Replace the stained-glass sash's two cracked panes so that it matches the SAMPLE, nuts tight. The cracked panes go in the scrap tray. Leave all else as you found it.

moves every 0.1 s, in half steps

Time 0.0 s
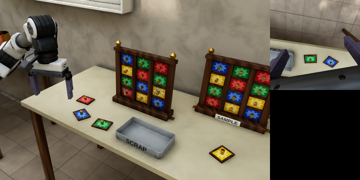C529 R434602422500600500402500518110e375587474

hold
R500498500
R500490500e500490500
R500480500e500480500
R500470500e500470500
R500464500e500464500
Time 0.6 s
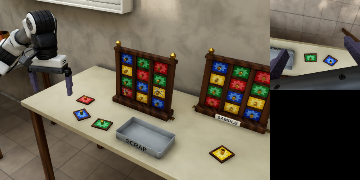C529 R434598422500600500402500518110e375583474

R500454500e500458497
R500452500e500458497
R500456500e501458499
R500460500e500458500
R500460500e500460500
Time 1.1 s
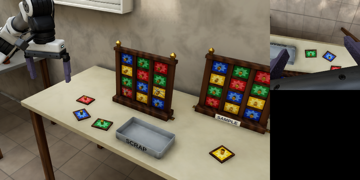C529 R434586422500600500402500518110e375571474

R500460500e500460500
R500458500e500458500
R500460500e500458500
R500460500e500460500
R500462500e500460500
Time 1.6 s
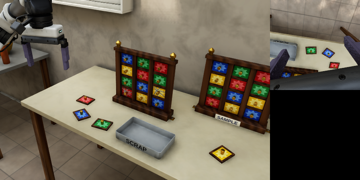C529 R434575422500600500402500518110e375560473

R500460500e500460500
R500460500e500460500
R500462500e501462501
R500462500e500460500
R500460500e500460500
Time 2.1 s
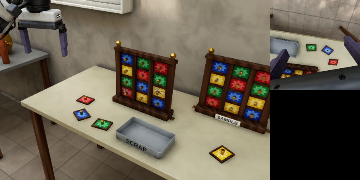C529 R434565422500600500402500518110e375549474

R500458500e500460500
R500460500e500460500
R500460500e500460500
R500460500e500460500
R500460500e500460500
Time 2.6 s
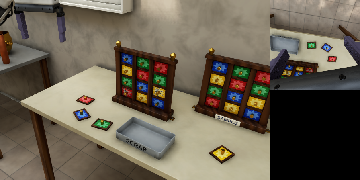C529 R434554422500600500402500518110e375538473

R500462500e500460500
R500464500e500460500
R500468500e500464503
R500478500e500470506
R500488500
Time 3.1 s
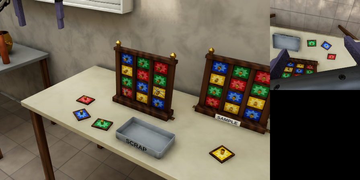C529 R434544422500600500402500518110e375528474

hold
hold
hold
hold
hold
B500499499
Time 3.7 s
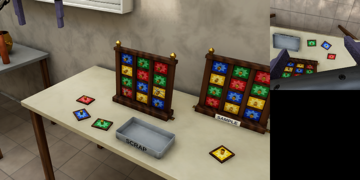C529 R434543422500600500402500518110e375528474

B501496497
B503490493
B504485488
B505480484
B506475480
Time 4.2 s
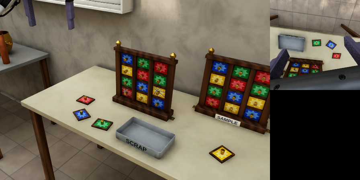C529 R444543418500600500402500522110e385528473

B508470477
B509467474
B509464472
B509461470
B510459468
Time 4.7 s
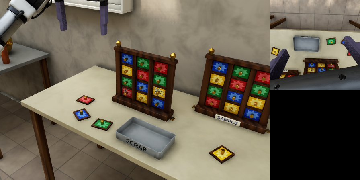C529 R467543407500600500405500531110e416528467

B510458467
B510458467
B510458467
B510459468
B510460469
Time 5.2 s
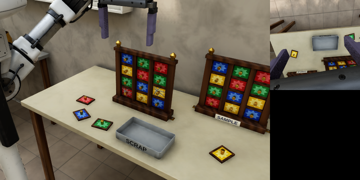C529 R500543387500600500410500544110e453528455

B510462470
B509465472
B508469476
B507473479
B506477482
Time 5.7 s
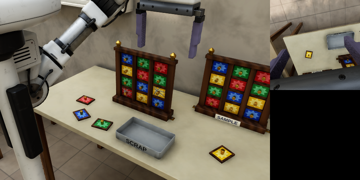C529 R519543373500600500414500551110e481528442

B504482486
B503487490
B502493494
hold
hold
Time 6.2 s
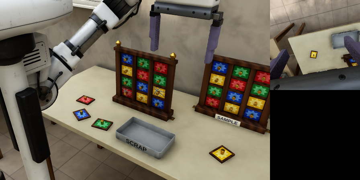C529 R525543366500600500416500554110e490528437

hold
hold
hold
hold
R499502504495496506500
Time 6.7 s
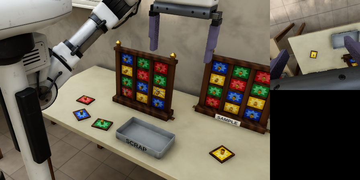C529 R525543367500600500416500554110e490528437

R498504509487492515500
R497506519476488527500
R496506529465480539500
R498506533453474549500
R499502534446470554500
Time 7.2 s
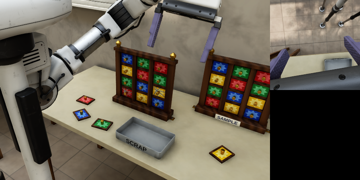C529 R524545373470589466410485541110e492539447

R502498537445468555500
R506494538443468554500e481594569
R513492536443466551500
R518488537442464550500
R522486538443462548500
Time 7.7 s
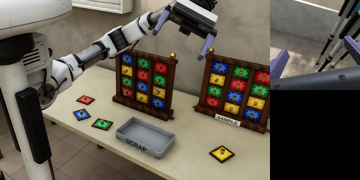C529 R527542383457536417413458527110e487566466

R528484541443462548500
R532484542443460546500e440608543
R537486546443458546500e428604538
R541486550444456544500
R544486553444456544500
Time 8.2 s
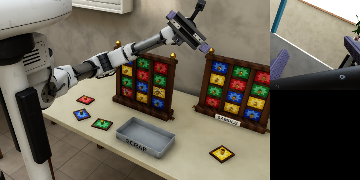C529 R537538396492474404427436524110e470595477

R547488556446454545500
R549492560449452545500
R547496564450452547500
R548500570452452548500
R547506574453450552500
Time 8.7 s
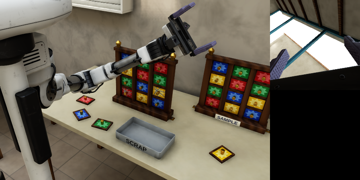C529 R549537411544444430446421530110e450616478

R544512577455450553500
R541518580459452555500
R536524583461452559500
R527532586465454563500e452404535
R520538588467456564500e457374534
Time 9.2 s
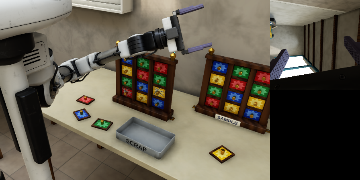C529 R559544436594469485479414546110e435606483

R515542588468458568500e456342528
R506546589470462570500
R498548589471464571500
R491548588470466572500
R482546586469472574500
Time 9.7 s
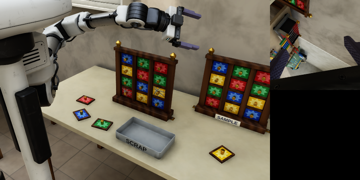C529 R559556460592534518514428568110e425563485

R475544582466476574500
R466542577466482574500
R461536573466486571500e560478492
R461530564467490564500e571504499
R463528553471494557500
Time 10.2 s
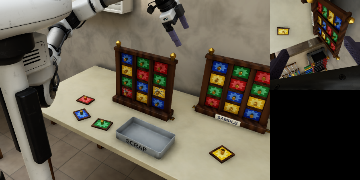C529 R550566480549587509537470588110e436550481

R472518537478498539500
R484510521487498523500
R492506509495498512500
hold
hold
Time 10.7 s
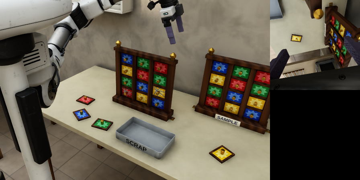C529 R546568484534594501540484590110e443549480

R501500501500500500500
hold
hold
R500510506507520504460
R499518510515542508460
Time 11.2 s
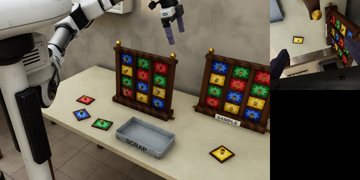C529 R546569485533595501550482585110e444549480

R501522511519564512460e521508500
R501520511525584514460e524506497
R498518511526594516460e530508497
R498518511524594516467e530510497
R499520513518596516500e528508496
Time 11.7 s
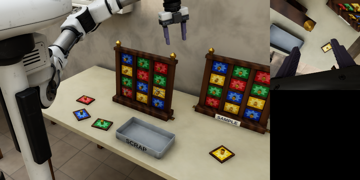C529 R546574488521598501594479527062e451552479

R498520511518596516500e528508496
R499518510515598516500e529508494
R498518511511598515500e529508494
R499520513508598515500e528508493
R499520513506594514500e529510494
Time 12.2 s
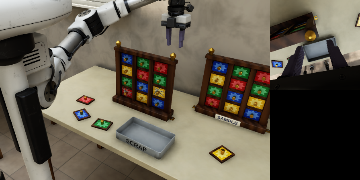C529 R546579491507600500579495439046e459554478

R501518511503578511500e521508495
R499516510500556508500e517506496
R499510507500530506500e508502497
hold
hold
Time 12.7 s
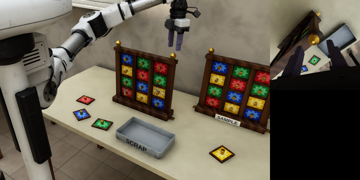C529 R546583493500600500545500411046e463555477

hold
R500514503501504499500
R500530506500508500500
R500542506500512500500e491512508
R500546503500516500500e483504507
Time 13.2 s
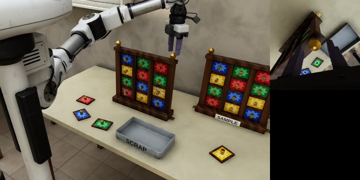C529 R546588494500600500540500408046e461558478

R500540500500514500500e486506506
R500528500500508500500
R500516500
hold
hold
R500498500500500500460
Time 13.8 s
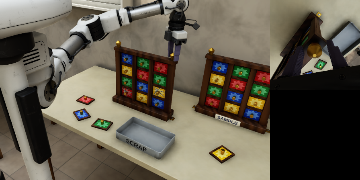C529 R546595494500600500534500406046e460559479

R500500500500500500460
R500500500500500500460
hold
R500500500500500500465
hold
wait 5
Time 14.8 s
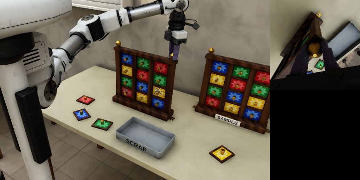C529 R546595494500600500534500406026e460559479

R501500499500454500500
R501500499500408500500e500492497
R501500499500390500500
R501500499500388500500e497490497
R501500499500390500500
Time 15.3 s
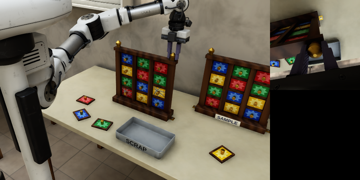C529 R545595494500600500589500455026e459558479

R501500499501390499500e499490499
R501500499501390499500e497484497
R501500499500390500500
R501500499500388500500e498488496
R501500499500388500500
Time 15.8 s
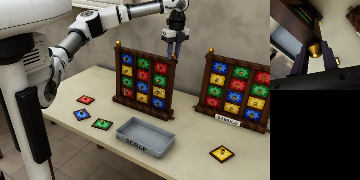C529 R545595494500600500589500545026e459555478

R501500499500390500500e498486496
R501500499500390500500
R501500499500390500500e500484494
R501500499500390500500
R501500499501388501500e500484494
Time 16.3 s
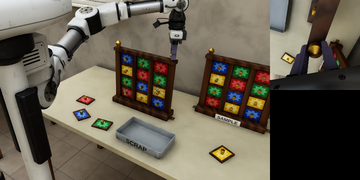C529 R545595494500600500496500600026e458551477

R501500499501388501500
R501500499500390500500e498482493
R501500499500390500500
R501500499501390501500e500482492
R501500499501390501500e501496499
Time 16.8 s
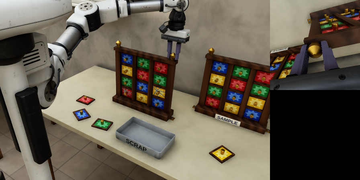C529 R545595494500600499412500547026e458547475

R501500499501390501500
R501500499500390500500
R501500499500390500500e501504501
R501500499500390500500
R501500499500388500500
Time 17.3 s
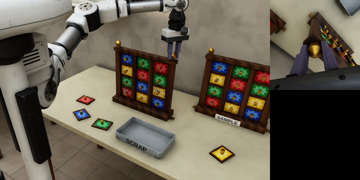C529 R546595494501600500415500447026e458547476

R501500499500388500500
R501500499500390500500e502480491
R501500499500398500500
R501500499500436500500
hold
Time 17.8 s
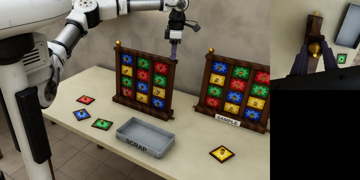C529 R546595494501600500488500401026e458544474

R501500499500496500500
hold
hold
R501500499500502500510
R501500499500502500509
hold
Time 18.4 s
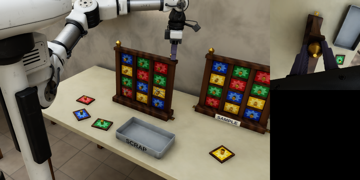C529 R546595494501600500490500400028e458544474

hold
R499500501500508500500
R499500501500546500500e501504501
R499500501500588500500
R500500500500608500500
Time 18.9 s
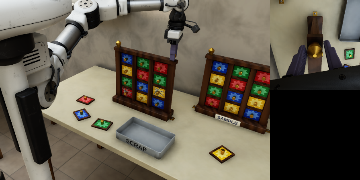C529 R546595494501600500457500410035e458545475

R500500500500610500500e502516507
R500500500500610500500
R500498500500610500500e503514505
R500500500500610500500
R500502500501610501500e503514505
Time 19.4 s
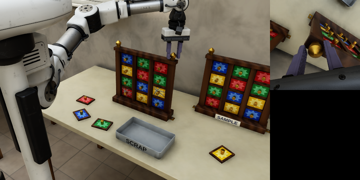C529 R546594494500600499400500491035e458550477

R500500500501610501500
R500500500500610500500e504512504
R500500500500610500500
R499500501500610500500e503510503
R500500500499612501500
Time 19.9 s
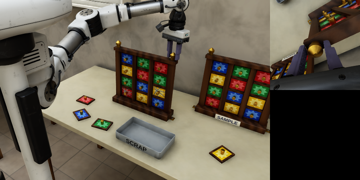C529 R546594494500600500442500581035e459554478

R500500500500612500500e503510503
R500500500500610500500
R500500500500610500500e500508503
R500500500500610500500
R500500500500610500500e503510503
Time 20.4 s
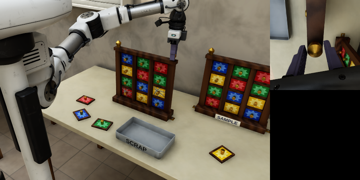C529 R546594494500600500541500591035e459557479

R500500500500610500500
R500500500500610500500e501506501
R500500500500610500500
R500500500500604500500e501506501
R500502500500564500500
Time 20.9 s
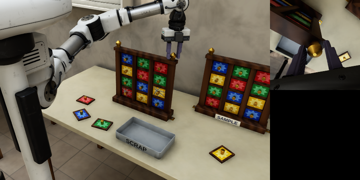C529 R546594494500600500598500521035e460559479

R500500500500522500500
hold
R500500500500500500465
hold
hold
hold
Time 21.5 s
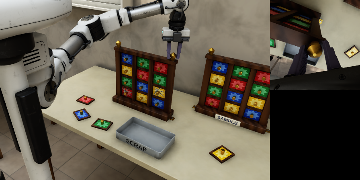C529 R545595494500600500600500502027e460559479

hold
hold
R501500501500492500500
R501500501500454500500
R500500500500412500500e499492499
